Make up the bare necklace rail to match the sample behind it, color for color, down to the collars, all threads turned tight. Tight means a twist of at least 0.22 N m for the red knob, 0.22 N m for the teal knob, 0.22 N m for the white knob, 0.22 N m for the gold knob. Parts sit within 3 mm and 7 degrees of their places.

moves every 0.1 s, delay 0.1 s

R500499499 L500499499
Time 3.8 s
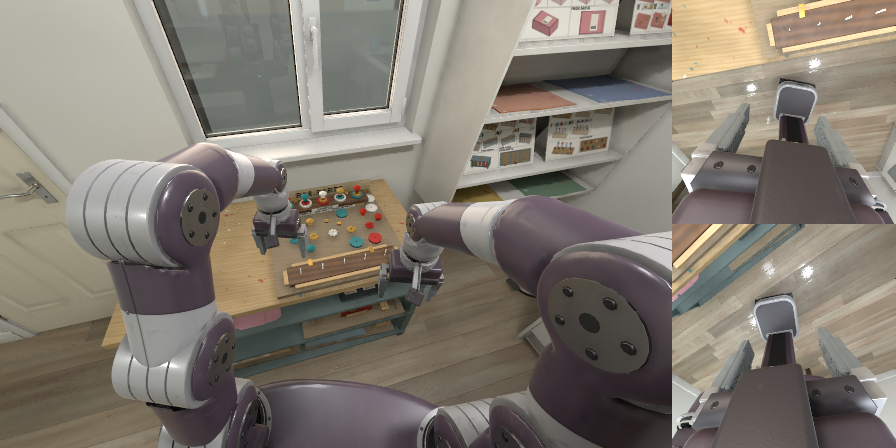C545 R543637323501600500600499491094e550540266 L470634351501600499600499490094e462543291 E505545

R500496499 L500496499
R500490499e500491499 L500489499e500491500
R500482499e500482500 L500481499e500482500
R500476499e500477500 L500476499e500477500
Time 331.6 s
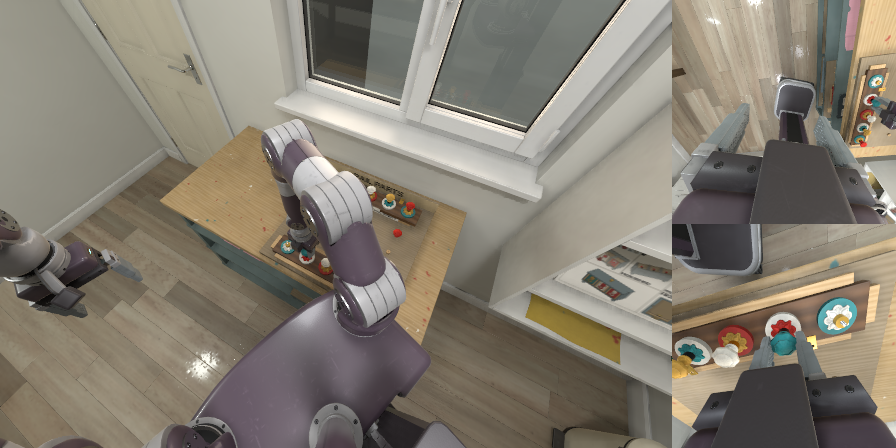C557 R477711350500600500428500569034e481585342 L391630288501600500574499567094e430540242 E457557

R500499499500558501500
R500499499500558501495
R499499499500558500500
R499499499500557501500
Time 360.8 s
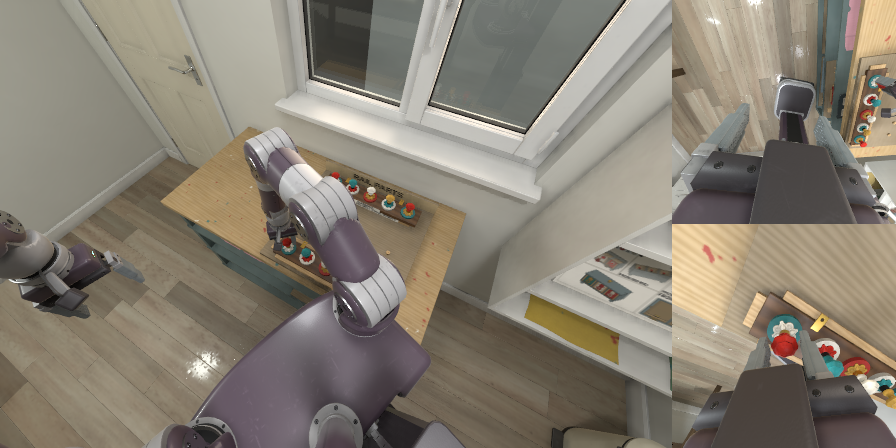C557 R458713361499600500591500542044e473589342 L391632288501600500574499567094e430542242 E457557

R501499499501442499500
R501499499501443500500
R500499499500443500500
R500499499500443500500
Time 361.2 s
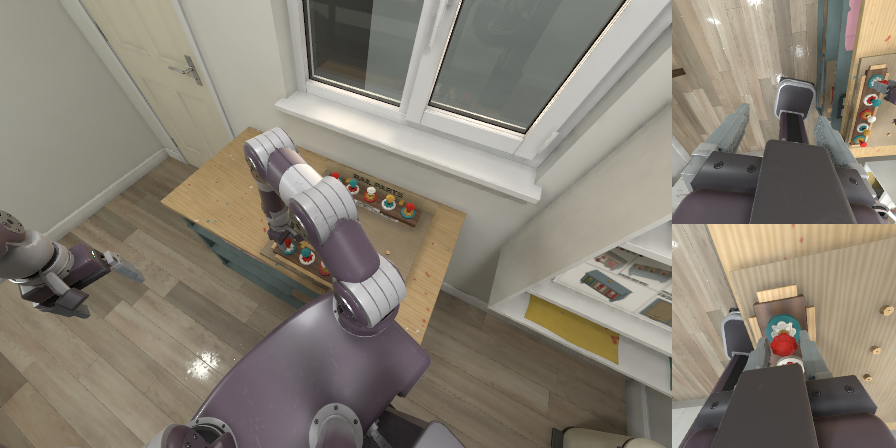C557 R459713361500600500529500596044e473589342 L391632288501600500574499567094e430542242 E457557

R500500499500443500500
R501499499501443500500
R501499499501443500500
R501499499500443500500
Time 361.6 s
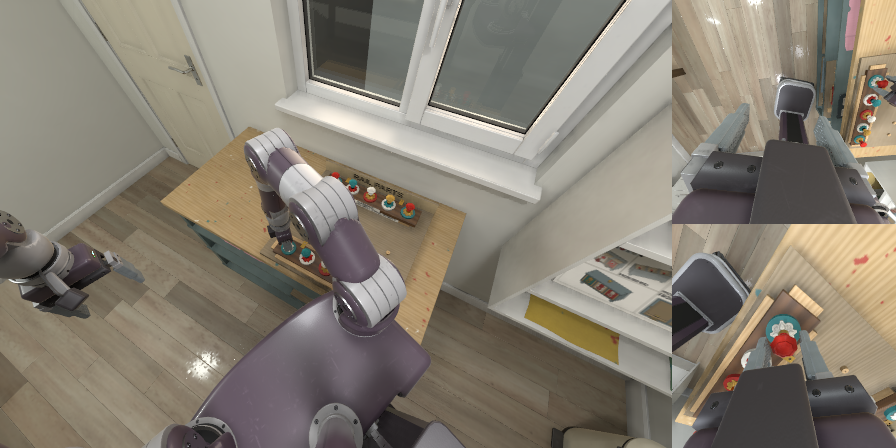C557 R458713361499600501449499586044e473589342 L391632288501600500574499567094e430542242 E457557

R501500499500442499500
R501499500501450500486
R500499500501489500500
R500499499500532500500
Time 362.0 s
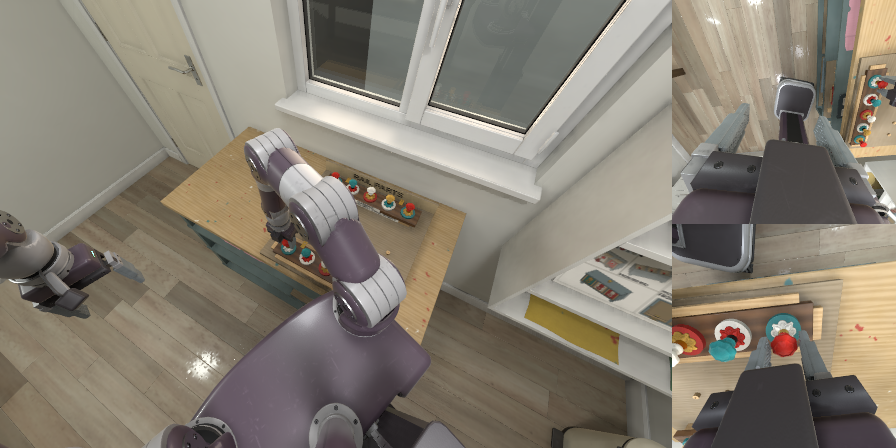C557 R459713361500600501410500544034e473589342 L391632288501600500574499567094e430542242 E457557

R500499499500554500500
R500499499500558500500
R500499499500557501495
R500499499500558501500
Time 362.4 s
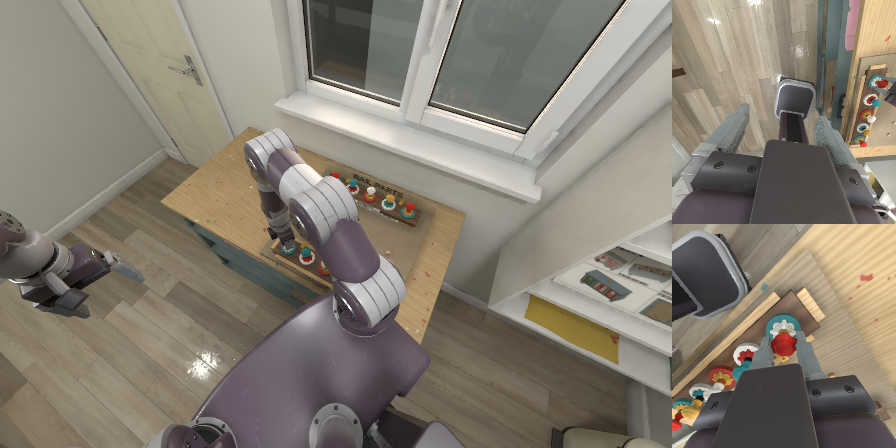C557 R459713361500600501469499595034e473589341 L391632288501600500574499567094e430542242 E457557

R500499499500558501500
R500499500499557500500
R500499500499558500500
R500499500500557501500
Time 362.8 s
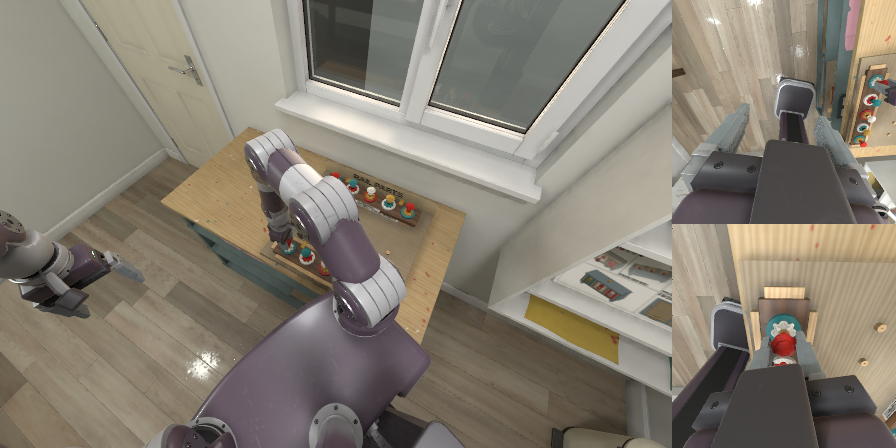C557 R459713361501600500549500587034e473590342 L391632288501600500574499567094e430542242 E457557

R500499500500558501500
R500499500500558501500
R500499500500557501500
R500499500500557501500
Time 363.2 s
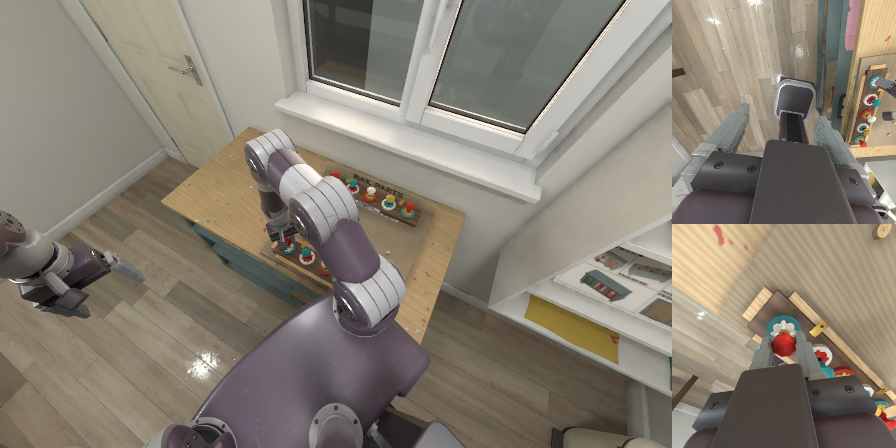C557 R459713361500600500598500522034e473590341 L391632288501600500574499567094e430542242 E457557

R500499500500558501500
R500499500500558501500
R501499500500558501500
R501499500501558501500
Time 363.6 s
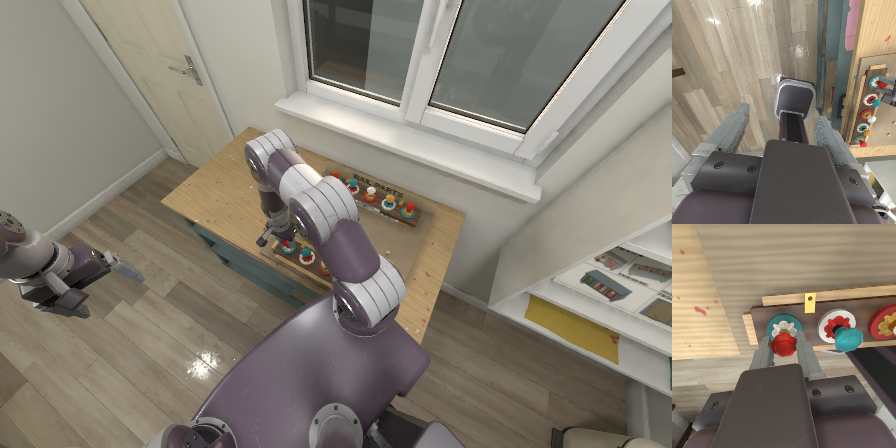C557 R459713361500600500581500441034e473590341 L391632288501600500574499567094e430542242 E457557

R501499500501557500500
R501499500500558500500
R501499500500558501500
R501499500500558500500
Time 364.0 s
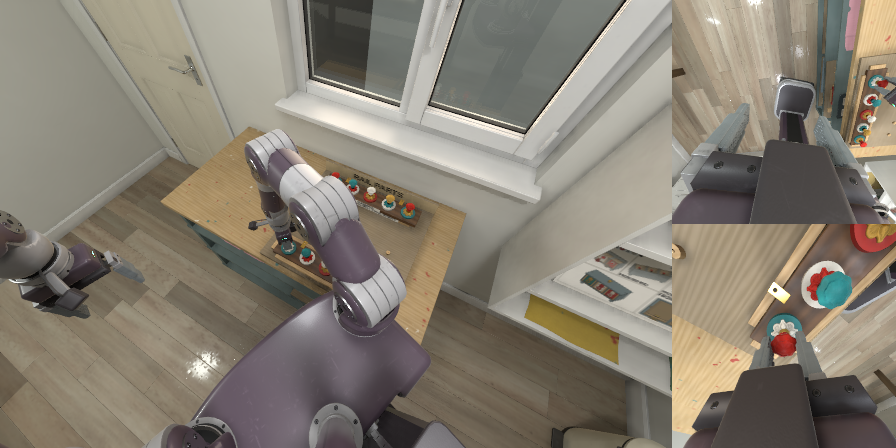C557 R458713361500600500511500401034e473590341 L391632288501600500574499567094e430542242 E457557

R501499500500557500500
R501499500500553500500
R501499499500534500500
R501499499500513500500
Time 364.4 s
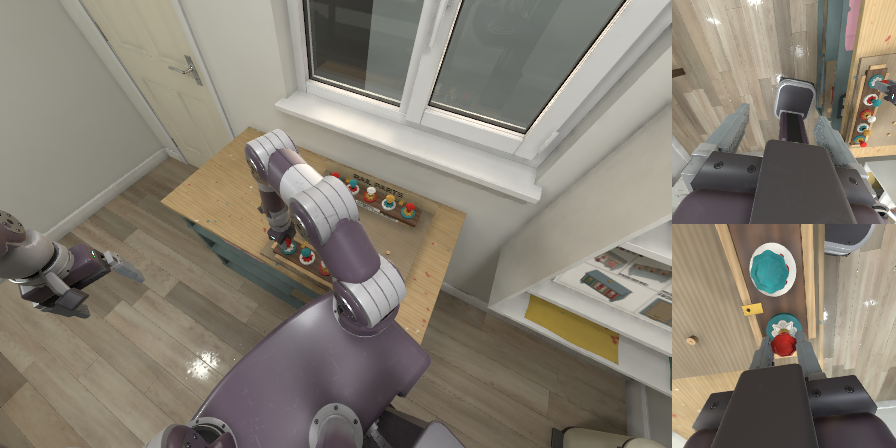C557 R459713361500600500444500417034e473590341 L391632288501600500574499567094e430542242 E457557

hold
hold
R501499499500477500510
R501499499500454500509
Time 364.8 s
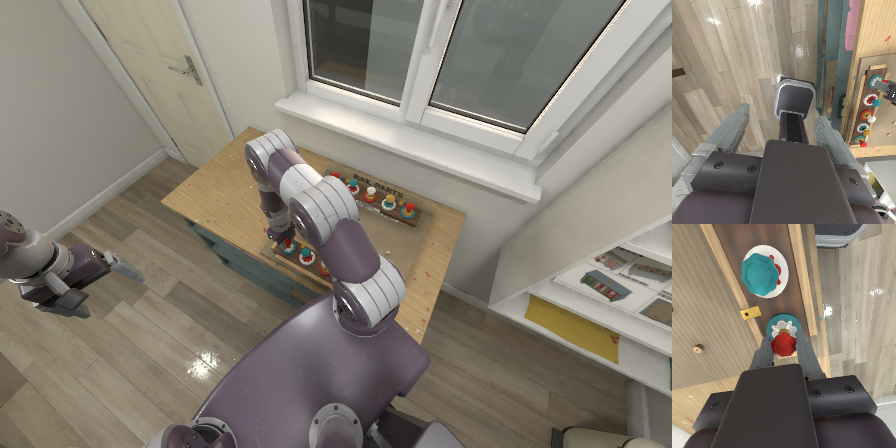C557 R459713361500600500453500412042e473590341 L391632288501600500574499567094e430542241 E457557

R501499500500443500500
R500499500501442500500
R500499499501443500500
R500499499500443500500
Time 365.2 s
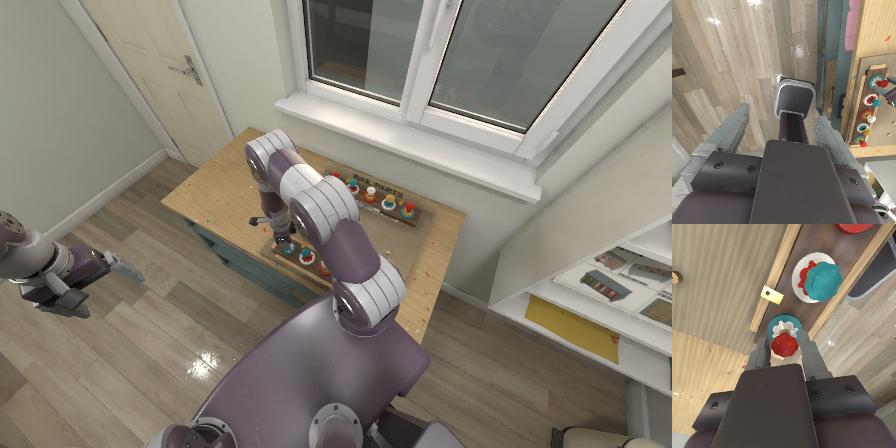C557 R458713361500600501533501405043e473590341 L391632288501600500574499567094e430542242 E457557

R501499499500442500500
R501499499500443500500
R501499499500442500500
R501500499500442499500
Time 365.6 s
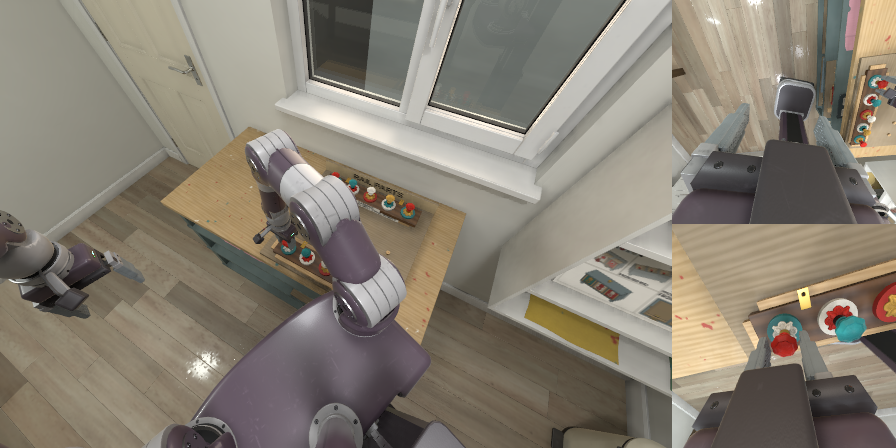C557 R459713361500600500592501461043e473590341 L391632288501600500574499567094e430542242 E457557

R500500500500442500500
R500499499500443500500
R501499499501443500500
R501499499501443500500
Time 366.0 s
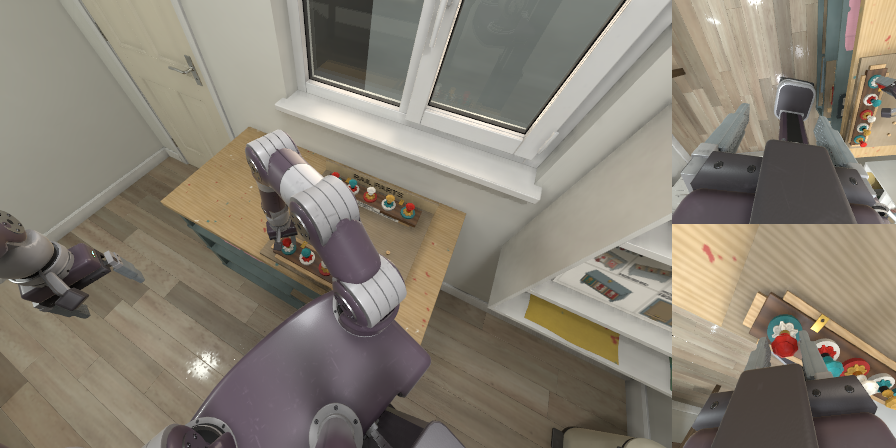C557 R459713361500600500591500542043e473590341 L391632288501600500574499567094e430542242 E457557

R501499499500442500500
R500499500500443499500
R500499500501442499500
R501499499501443500500
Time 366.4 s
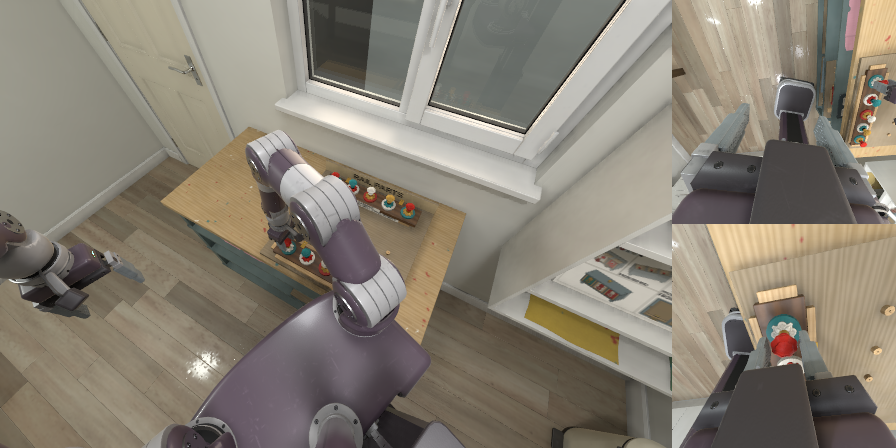C557 R458713361500600501529499596043e473590341 L391632288501600500574499567094e430542242 E457557

R501499499500443500500
R501499499500443500500
R500499499500443500500
R500499499501442500500
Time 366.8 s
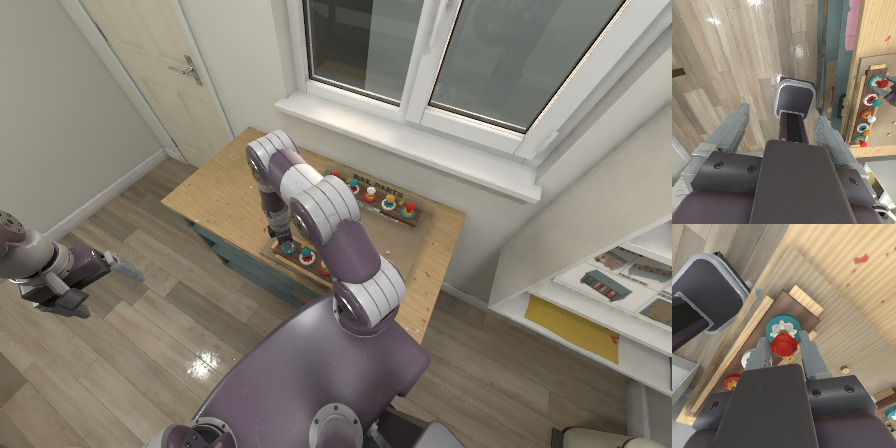C557 R459713361500600500449500586043e473590341 L391632288501600500574499567094e430542242 E457557

R500499500501442500500
R501499499500450500487
R501499499500489500500
R501500499500531500500
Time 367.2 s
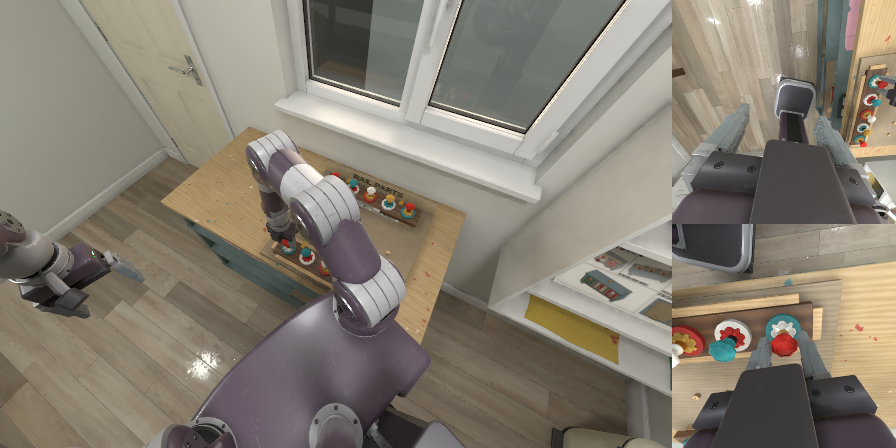C557 R459713361500600500410500544034e473590341 L391632288501600500574499567094e430542242 E457557

R501500500500553500500
R501499500500558500500
R500500500500559500494
R500500500500557500500
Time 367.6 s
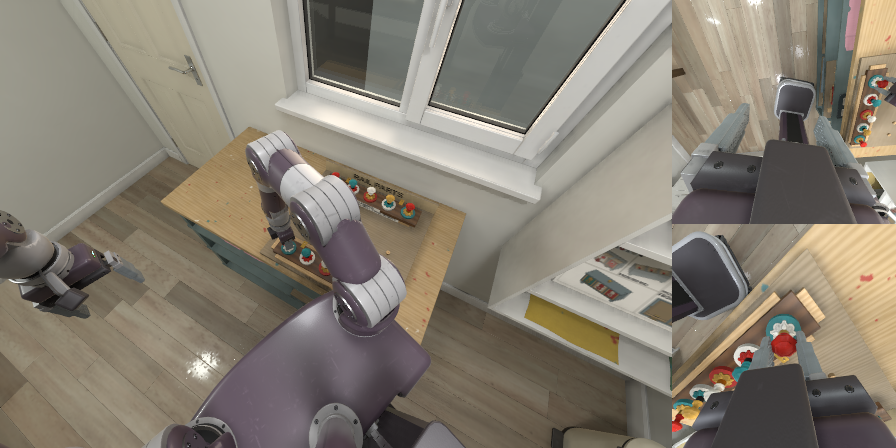C557 R459713361500600500469500595034e473590341 L391632288501600500574499567094e430542242 E457557

R500500500500557501500e498499503 Le499501501
R501499500500558501500
R501499500500557500500
R501500499499557500500
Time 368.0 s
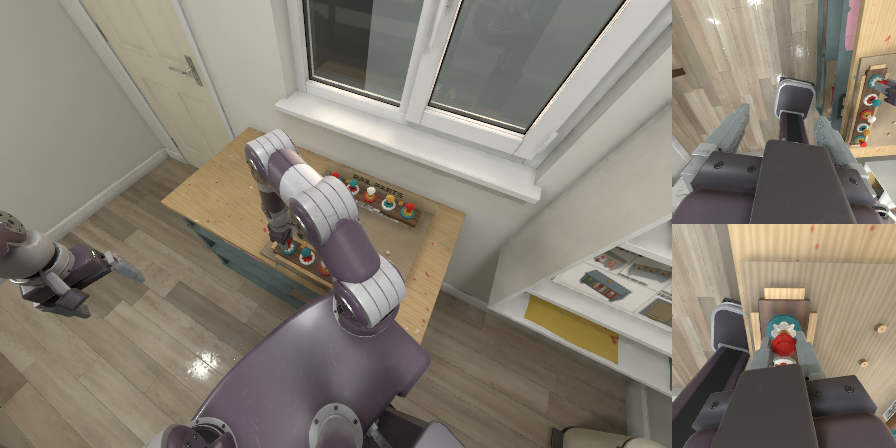C557 R459713361500600501549499587034e473590341 L391632288501600500574499567094e430542242 E457557

R500500499500558501500
R500499499500557501500
R500499499499558501500
R500500499499558501500
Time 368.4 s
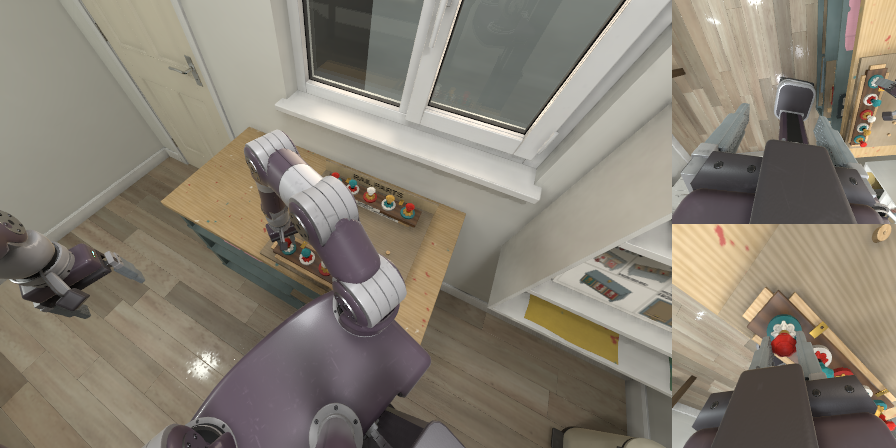C557 R459713361500600500598500522034e473590341 L391632288501600500574499567094e430542242 E457557

R500499499500558501500
R500499499500558501500
R500499499500558501500
R500500499500557501500
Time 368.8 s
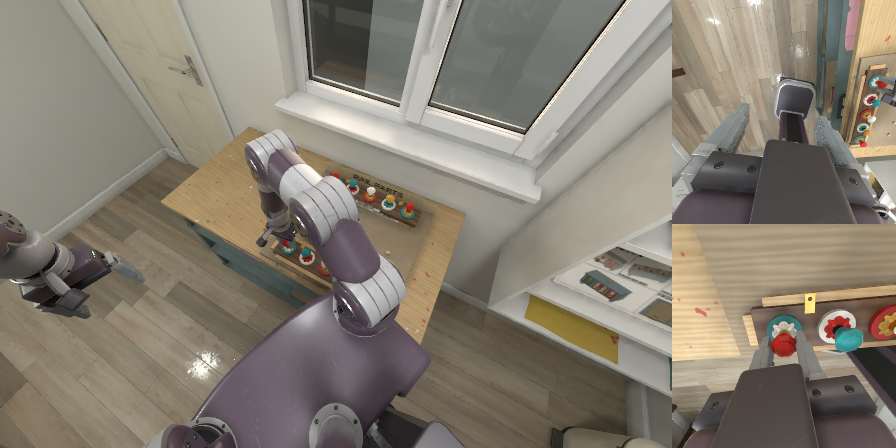C557 R459713361500600500582500442034e473590341 L391632288501600500574499567094e430542241 E457557

R500499500500558501500
R500499500500558500500
R500499500501557500500
R500499500500558500500
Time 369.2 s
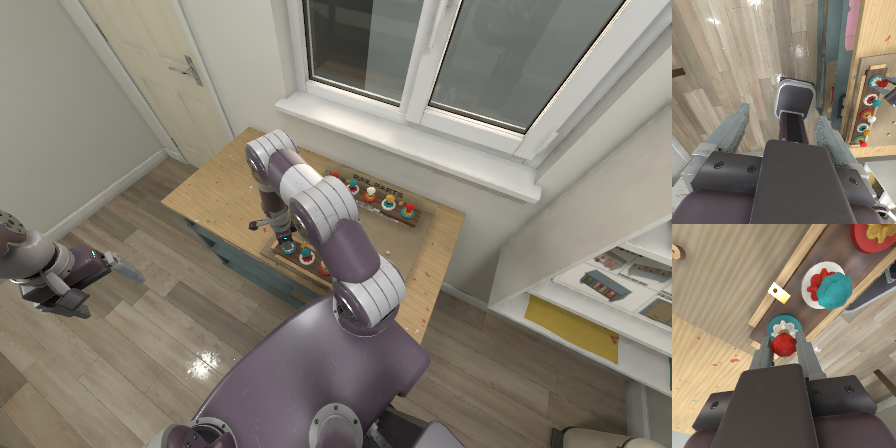C557 R459713361500600500512500401034e473590342 L391632288501600500574499567094e430542242 E457557

R500499500500558500500
R500499500500553500500
R500499500500534500500
hold
